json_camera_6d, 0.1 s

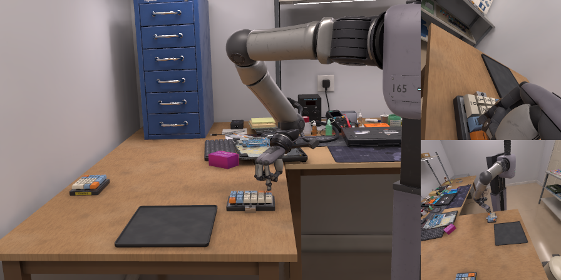R 159 127 1344, -4 100 0, -78 -4 -63, 0, tips 18 37 67, 15 40 105, 5 37 63, -9 34 55. Base. Camera 464, -5 -98 -21
{"arm": {"position": [0.159, 0.127, 1.344], "rotation": [0.628, 0.024, -0.777, -0.777, -0.036, -0.629], "gripper": 0.000, "thumb": [0.018, 0.037, 0.067], "index": [0.015, 0.040, 0.105], "middle": [0.005, 0.037, 0.063], "ring": [-0.009, 0.034, 0.055]}, "base": [0.000, 0.000, 0.000]}

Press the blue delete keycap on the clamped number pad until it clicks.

{"arm": {"position": [0.159, 0.132, 1.345], "rotation": [0.629, 0.023, -0.777, -0.776, -0.036, -0.629], "gripper": 0.000, "thumb": [0.018, 0.037, 0.067], "index": [0.014, 0.040, 0.106], "middle": [0.005, 0.036, 0.063], "ring": [-0.009, 0.034, 0.056]}, "base": [0.000, 0.000, 0.000]}
